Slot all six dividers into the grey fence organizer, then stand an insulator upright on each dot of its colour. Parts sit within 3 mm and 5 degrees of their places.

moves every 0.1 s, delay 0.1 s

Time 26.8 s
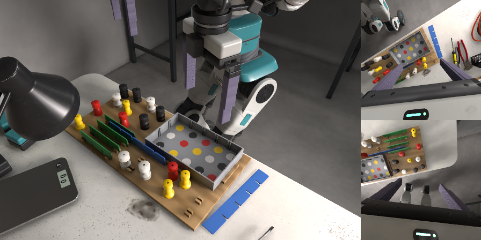C544 R453596462500600500451500587128e442542535 L511600368500600500549500413128e583536389

hold
B505500500
B518500500
B532500500
B539500499
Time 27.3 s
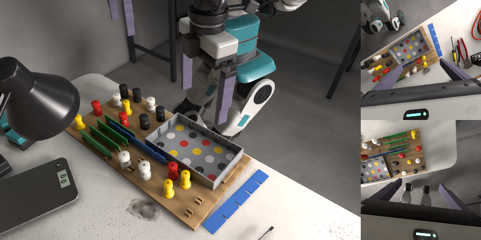C544 R449596460500600500451500587128e440542534 L507599366499600500549500413128e581536388

B534500499
B520500500
hold
hold
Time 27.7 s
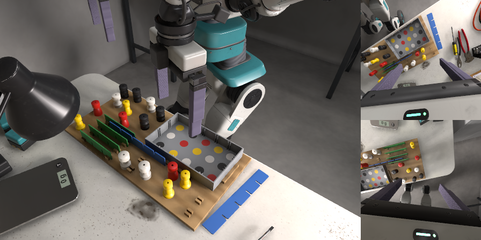C544 R437597453501600500451500587128e427542527 L495600360500600500549500413128e568536381

hold
hold
hold
hold
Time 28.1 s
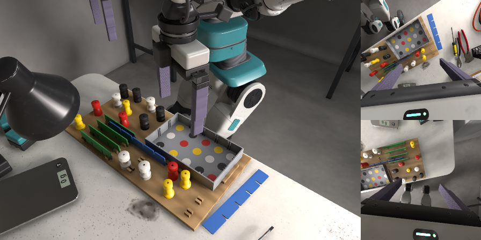C544 R438596454500600500451500587128e428542527 L496600360500600500549500413128e569536381

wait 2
L502500499
L504499497499499500500
L507498495499498500500
L509498493498498500500e506497503
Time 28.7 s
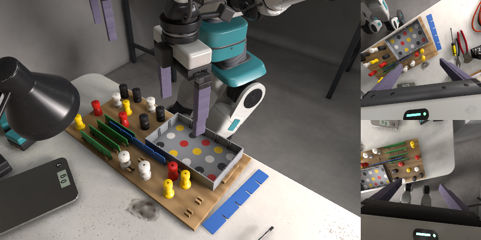C544 R438596454500600500451500587128e428542527 L498600359500600499550499413128e569536381

L512498491498497499500e508496504
L514497490498497499500e509497504
L517497489497496500500e512499505
L519497488497495500500e514500505
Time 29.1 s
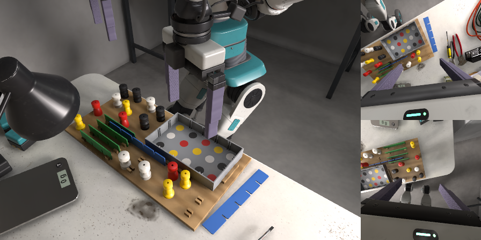C544 R438596454500600500451500587128e428542527 L503599355501600496553497416128e573536383

L522497488497495499500e514500505
L524498487497495499500e515500506
L526500487498494499500e517502506
L527501488498494499500e517503506
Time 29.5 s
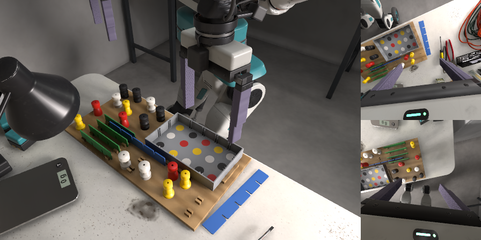C544 R438596454500600500451500587128e428542527 L513598350501600492560493420128e580536385

L528502488498494499500e518504507
L529503490498494500500e519506507
L529505491499494500500e520508507
L528508493500494500500e518509506
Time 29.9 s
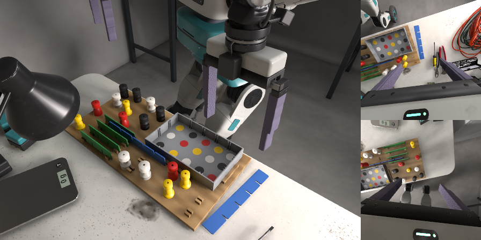C544 R438596454500600500451500587128e428542527 L525599345502599490567491426128e588538388

L527511494500494499500e516511505
L525513496500495499500e516513505
L523514498501495500500e516515505
L521516500502496500500e515517504
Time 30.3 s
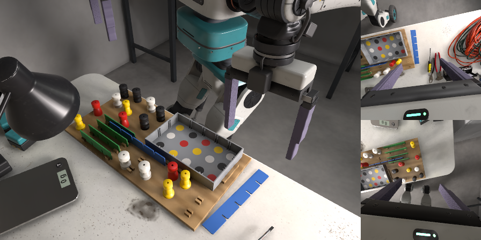C544 R438596454500600500451500587128e428542527 L537604342502599490573492432128e596544390

L518518501502497500500e513518503
L514519502502498500500e511519502
L511519503502498500500e509519501
L508520504502499500500e507519500
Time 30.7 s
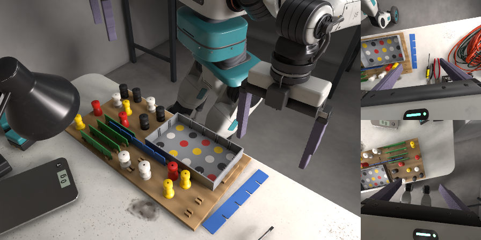C544 R438596454500600500451500587128e428542527 L544612343502600493576494435128e602551392

L505520504502499501500e506520500
L503519505503500501500e504520499
L500518505503501500500e502518498
L498517505502502500500e501516498
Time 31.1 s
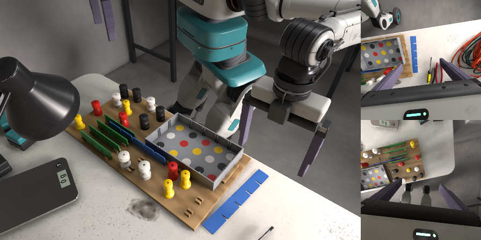C544 R438596454500600500451500587128e428542527 L546620345500600497577498436128e605560392

L496516506501502500500e499516497
L495515505501502500500e499516497
L493513505501502500500e499515497
L493512504501503501500e498512497
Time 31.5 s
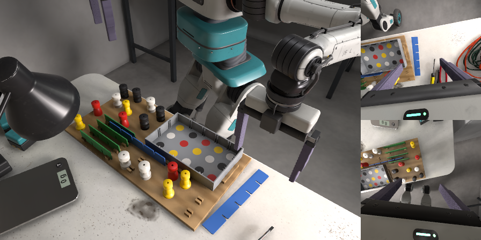C544 R438596454500600500451500587128e428542527 L544627347500600499575499433128e605567391

L493511504501503500500e498510497
Re500500500 L493509504501502500500e496509497
L493507503500502500500e497508498
Re499501500 L493506503500503500500e497507498
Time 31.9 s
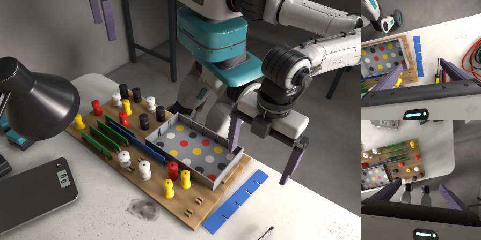C544 R438596454500600500451500587128e428542527 L541632349500600500572500431128e604572390

L494505503e497507498
L495504502500502500500e497505498
L496504501e497504498
L497502501500501500500e498504499
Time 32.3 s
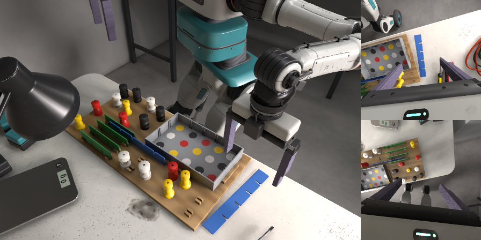C544 R438597454500600500451500587128e428542527 L539634350500600500569500428128e602575389

L498501501
L499501500
hold
hold
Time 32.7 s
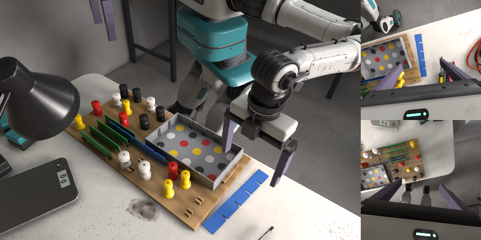C544 R438596454500600500451500587128e428542527 L538635350500600500569500428128e602576388

hold
L500501500500500500460
L500505500500500500460
L500517500500500500460
L500528500500500500460
L501530500500500500460
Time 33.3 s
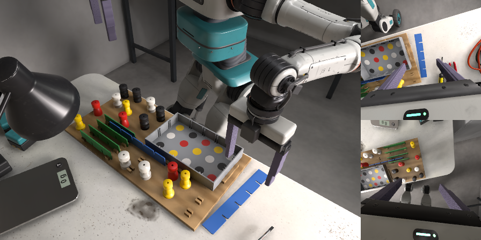C544 R438596454500600500451500587128e428542527 L537638350500600500569500428094e602575388

L500526500499500500460
L500518500499500500470
L500509501
L500504500
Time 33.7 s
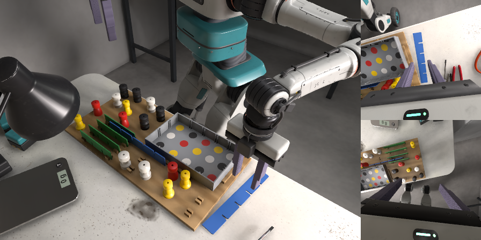C544 R438596454500600500451500587128e428542527 L538649350500600500569500428046e602575388

L500501500
hold
hold
L501511500
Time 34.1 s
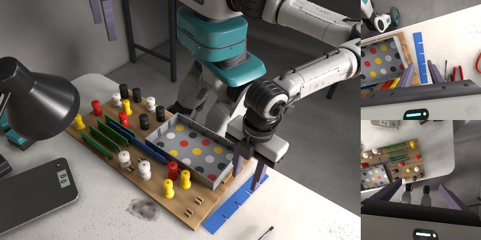C544 R438596454500600500451500587128e428542527 L538650350500600500569500428046e602575388

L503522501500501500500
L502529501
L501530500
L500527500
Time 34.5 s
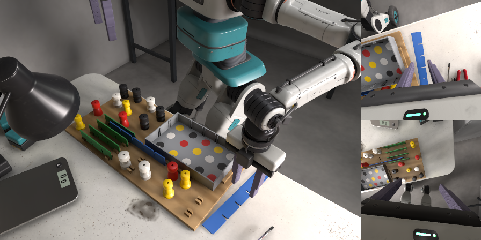C544 R438596454500600500451500587128e428542527 L538660351501600500568500427046e601574388

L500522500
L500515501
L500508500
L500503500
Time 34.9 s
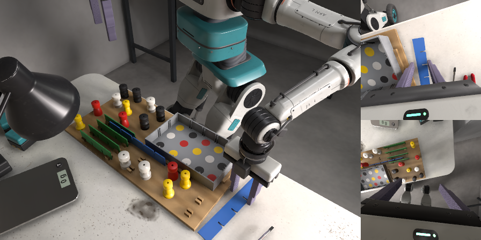C544 R438596454500600500451500587128e428542527 L538668351500600500568500427046e599574386

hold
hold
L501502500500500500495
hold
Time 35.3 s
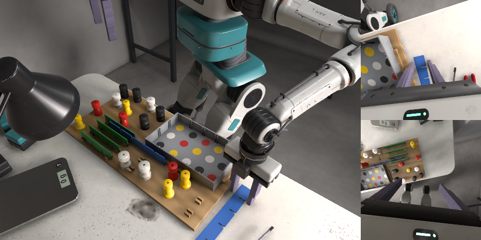C544 R438596454500600500451500587128e428542527 L538668351500600500568500427046e599574386

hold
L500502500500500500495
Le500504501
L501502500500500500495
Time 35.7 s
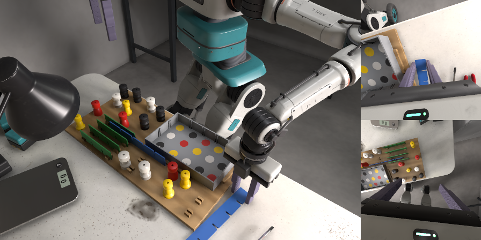C544 R438596454500600500451500587128e428542527 L538668351500600500568500427036e599574386

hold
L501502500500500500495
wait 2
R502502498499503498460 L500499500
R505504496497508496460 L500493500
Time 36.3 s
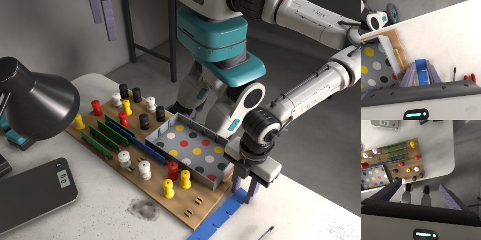C544 R438596454500600500451500587128e428542527 L538668351500600500568500427035e599575386

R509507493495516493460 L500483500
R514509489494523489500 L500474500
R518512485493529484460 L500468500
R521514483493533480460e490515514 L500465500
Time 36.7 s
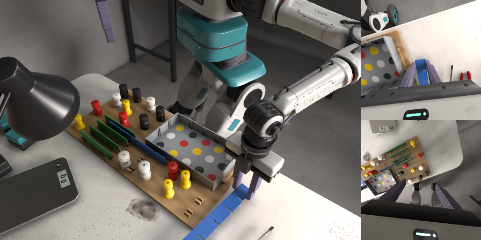C544 R442599451510599492473510596090e426545529 L538662351500600500568500427035e601575388

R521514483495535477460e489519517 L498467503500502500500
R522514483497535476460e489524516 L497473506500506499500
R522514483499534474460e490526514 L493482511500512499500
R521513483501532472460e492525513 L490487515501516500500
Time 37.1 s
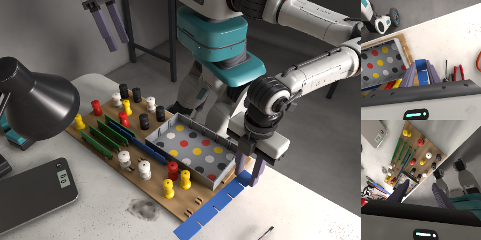C544 R452605443532591474529517594067e421554535 L538648352500600500565500424035e603575389

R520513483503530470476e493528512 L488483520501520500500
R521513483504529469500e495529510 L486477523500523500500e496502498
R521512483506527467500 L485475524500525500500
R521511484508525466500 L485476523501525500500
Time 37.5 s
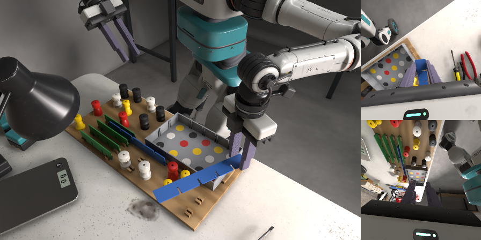C544 R461611435553573456571490570024e418565540 L533640360500600500540500408035e602575388

R520511484510522465500 L486479523501524500500
R520511484511519464500 L486482524500524500500
R519511484512517463500 L486485524500524500500
R519510484513515463500 L485487524501524500500
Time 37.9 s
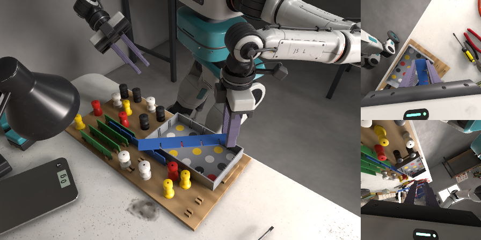C544 R470616428568547444572442539024e418581541 L527630371500600499503499400035e599574386

R519510485513512462500 L486489523501524500500
R518510486513509463500 L486491523501524500500
R516509488512506467500 L486494523501523500500
R513507490510503473500 L486496522500522501500
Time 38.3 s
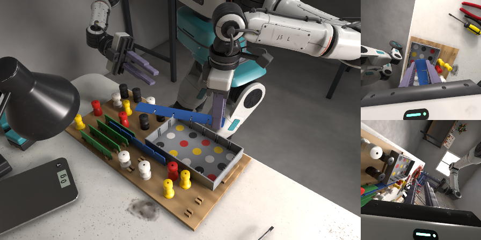C544 R478621422576517437531406512024e424600539 L520625381501600500467500406035e594573382

R508505493507501481500 L488498519500520501500
R505503496504501489500 L491499515501516500500
R502501498502501495500 L494499510501510500500
L496500506500506501500
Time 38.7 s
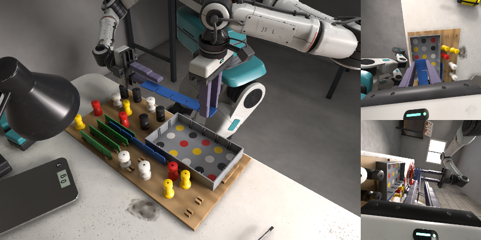C544 R482623418577500436501400501024e429610536 L515624389500600500440500420035e588571379

L498500503
hold
hold
R500501500500500500476
hold
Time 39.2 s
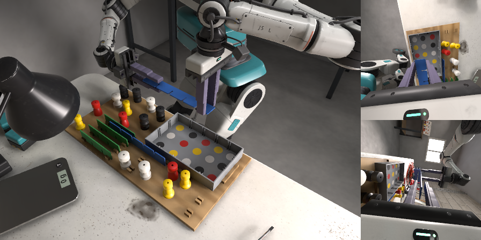C544 R482623418576500435500400500024e430611536 L514624391500600500436500423035e587571379

hold
hold
hold
hold
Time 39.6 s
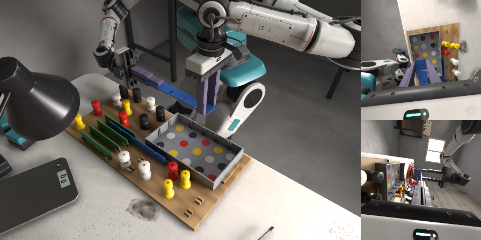C544 R482623418576500435500400500003e430611536 L514624391500600500436500423035e587571379

hold
hold
L500500500500500500513
hold
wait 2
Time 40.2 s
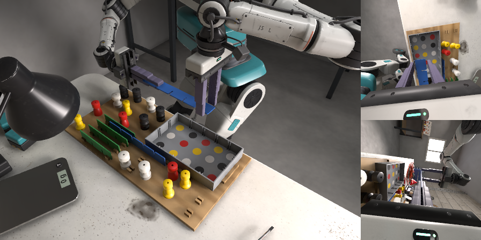C544 R482623418576500435500400500002e430611536 L514624391500600500436500423048e587571379

R502500499496500503500e500499497
R506500496490500508500
R510500492482500515500
R514501488473500522500
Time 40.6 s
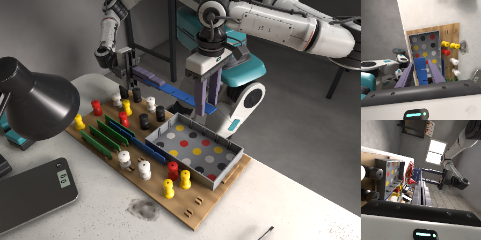C544 R484624417576500436508401511002e430611535 L514624391500600500436500423048e587571379

R517500486468500527500
R518500485465500529500 L500499500
R518500484464500530500
R519500484463500530500
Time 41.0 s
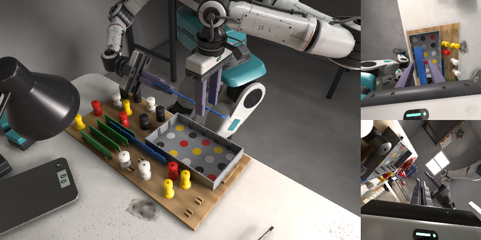C544 R491624411577500436545429554002e436617529 L514624391500600500436500423048e587571379

R518500485465501528500
R515500488470501525500
R511500490477500520500 L500499500
R508500493484500513500
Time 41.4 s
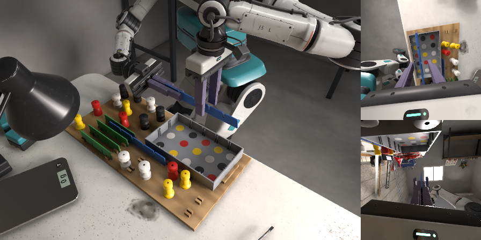C544 R498623405577500436564485576002e443622524 L514623391500600500436500423048e587571379

R505500497491500507500
hold
R500499500
R500499500500500500500
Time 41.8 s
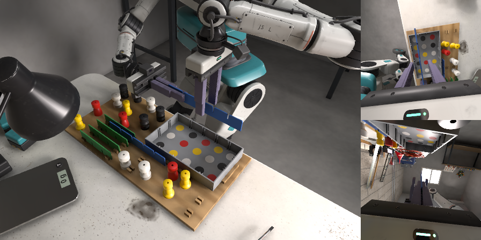C544 R500624403577500436564500577002e446623522 L514623391500600500436500423048e587571379

hold
R500500500 L500500501500500499460
L501500501500501499460
L501501500500501499460
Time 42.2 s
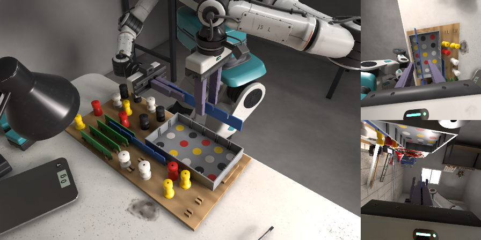C544 R500623403577500436564500577002e446623522 L514623391500600500436500423048e587570379

hold
L500500500
L500500500500500500466
hold
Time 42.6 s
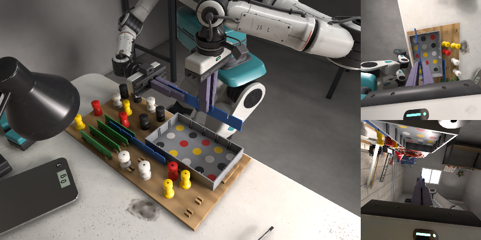C544 R500623403577500436564500577002e446623522 L515623391501600500435501424006e587570378

hold
hold
hold
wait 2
L500500501
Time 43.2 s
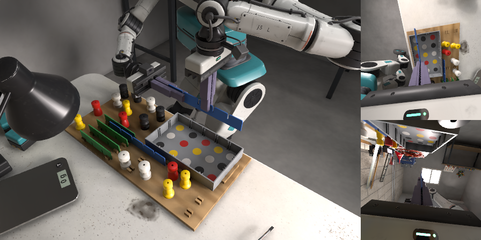C544 R500623403577500436564500577002e446623522 L515623391501600500435500424002e587570378

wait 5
L500500501
hold
hold
R500500499500500500521 L500500501500501500500
hold
hold
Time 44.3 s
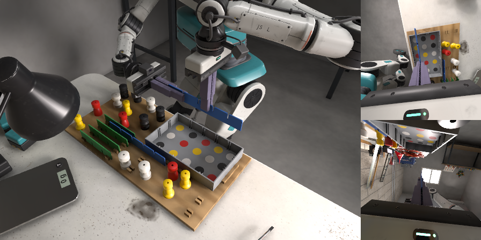C544 R500623403577500436564500577002e446623522 L515623391501600499436500423002e587570378

hold
R501500500
hold
R498500502
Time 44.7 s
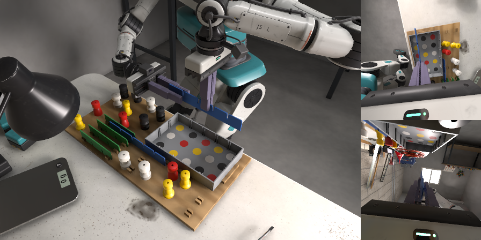C544 R500623403577500436564500577023e446623521 L515623392501600500435500424002e586570378

R494500505 L500502500
R486500512 L500509500
R477500519 L500519500
R470499525e484497525 L499527500
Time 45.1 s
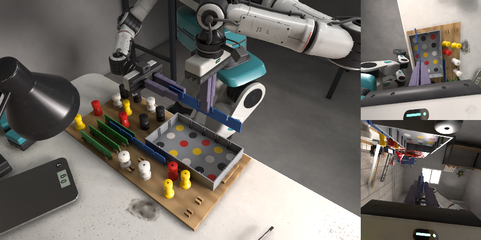C544 R496623407577500436564500577023e444623524 L515626392501600500435500424002e587571379

R464498529e483496529 L499533501500499501500
R461496532e485496530 L499534501
R461495533e487495530 L499530500
R464495531e488494527 L499523500
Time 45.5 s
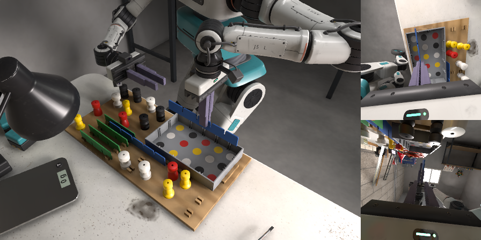C544 R480622420576500436564500576023e437622536 L514641392500600500436500423002e588572379

R468494527e491494523 L499514500
R475495521e493494516 L500506500
R483497514
R491499507
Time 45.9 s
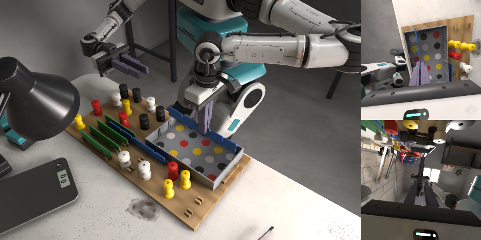C544 R467620431577500436564500577023e433619547 L514646392500600500436500423002e587572379

R497499502 L500500500
hold
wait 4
L500500499
hold
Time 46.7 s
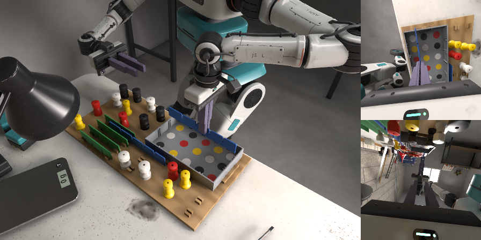C544 R466620432577500436564500577023e432618548 L514646392500600500436500423002e588572379

hold
hold
L500506501501499501500
L499512501502499502500
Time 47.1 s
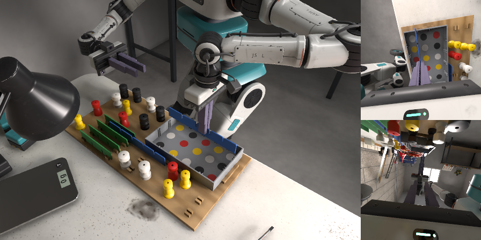C544 R466620432577500436564500577023e432618548 L514646392500600500436500423002e588572379

L499512500
L500508500501500501500
L501505499
L501503498500500500500
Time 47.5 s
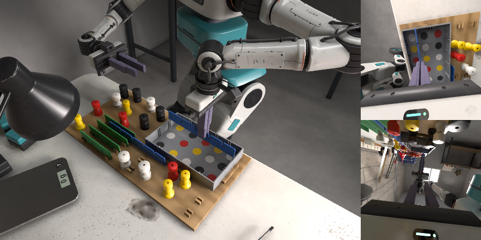C544 R466620432577500436564500577023e432618548 L514651392498600502436500423002e588573379

L501504499499500499500
L500506501498500498500
L500511501498500498500
L499515500499500498500
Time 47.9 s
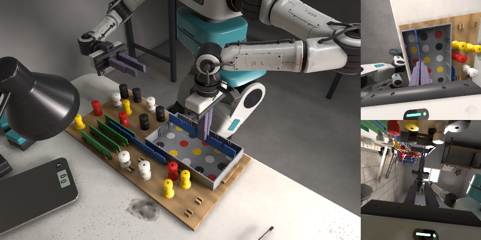C544 R466620432577500436564500577023e432618548 L514653392500600500436500423002e587573379

L500515500
L500512501
L500508501
L500505500
